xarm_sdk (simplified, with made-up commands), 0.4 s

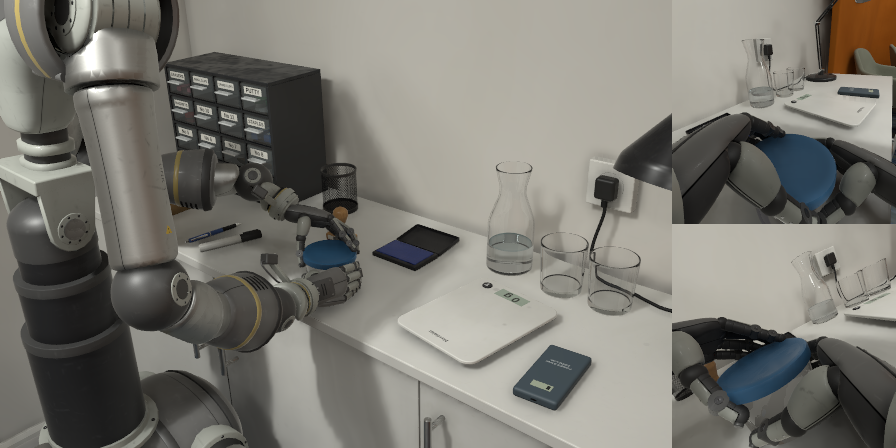R 447 -154 27, 64 69 -33, 76 -64 14, 81, tips 14 -5 105, 16 91 101, 3 87 105, -10 86 102, -23 85 87. L 450 -150 60, -27 -58 -77, -80 58 -15, 81, tips 13 8 103, 21 -89 104, 2 -94 105, -12 -86 102, -23 -83 88. Camera -360 -1010 658, 63 65 -41, 70 -71 -5
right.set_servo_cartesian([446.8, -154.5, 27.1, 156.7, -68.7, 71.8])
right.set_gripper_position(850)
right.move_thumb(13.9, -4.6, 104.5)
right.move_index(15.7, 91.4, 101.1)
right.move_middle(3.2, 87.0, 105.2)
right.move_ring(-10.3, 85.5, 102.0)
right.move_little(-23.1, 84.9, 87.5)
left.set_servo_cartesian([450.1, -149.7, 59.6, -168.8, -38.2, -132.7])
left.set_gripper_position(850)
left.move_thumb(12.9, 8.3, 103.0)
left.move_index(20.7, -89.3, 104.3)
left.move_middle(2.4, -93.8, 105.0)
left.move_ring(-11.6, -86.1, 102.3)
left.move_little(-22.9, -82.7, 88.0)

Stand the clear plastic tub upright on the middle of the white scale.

right.set_servo_cartesian([447.4, -152.7, 24.8, 155.3, -68.1, 72.9])
right.set_gripper_position(697)
right.move_thumb(10.8, 40.4, 100.5)
right.move_index(18.2, 73.9, 105.2)
right.move_middle(4.1, 66.1, 104.2)
right.move_ring(-10.3, 85.7, 102.0)
right.move_little(-23.4, 84.5, 88.0)
left.set_servo_cartesian([449.3, -151.0, 63.7, -169.8, -37.8, -131.7])
left.set_gripper_position(757)
left.move_thumb(13.4, -23.3, 104.1)
left.move_index(13.8, -56.5, 107.2)
left.move_middle(5.5, -65.8, 105.0)
left.move_ring(-8.5, -76.0, 104.3)
left.move_little(-23.0, -82.7, 88.0)
